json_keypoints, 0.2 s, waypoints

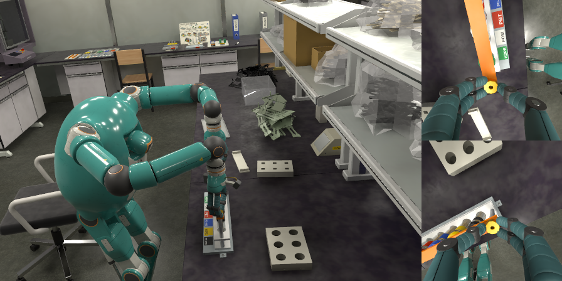R 542 -323 972, 0 0 -100, -23 -97 0, 16, tips 0 -18 145, 12 16 147, -12 16 146. L 472 22 972, 0 0 -100, -100 5 0, 15, tips 0 17 145, 12 -15 146, -12 -15 147. Base. Camera 764 -1328 1702, -20 89 -42, 98 19 -8
{"right": {"points": [542.3, -323.3, 1092.2, 546.3, -305.4, 972.2, 537.8, -340.5, 972.2], "thumb": [0.0, -17.6, 145.5], "index": [11.5, 15.8, 146.8], "middle": [-11.5, 15.6, 146.3]}, "left": {"points": [471.8, 22.3, 1091.8, 454.6, 23.1, 971.7, 489.6, 21.3, 971.8], "thumb": [0.0, 16.9, 145.3], "index": [11.5, -15.3, 146.3], "middle": [-11.5, -15.0, 146.6]}, "base": [0.0, 0.0, 0.000]}

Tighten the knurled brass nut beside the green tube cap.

{"right": {"points": [542.9, -323.2, 1093.2, 549.4, -314.5, 973.2, 536.1, -331.2, 973.2], "thumb": [0.0, -11.2, 143.2], "index": [11.5, 9.5, 144.3], "middle": [-11.5, 12.4, 144.7]}, "left": {"points": [471.8, 23.4, 1092.8, 463.4, 28.3, 972.8, 480.6, 18.2, 972.8], "thumb": [0.0, 9.5, 142.6], "index": [11.5, -9.9, 144.4], "middle": [-11.5, -10.1, 145.2]}}
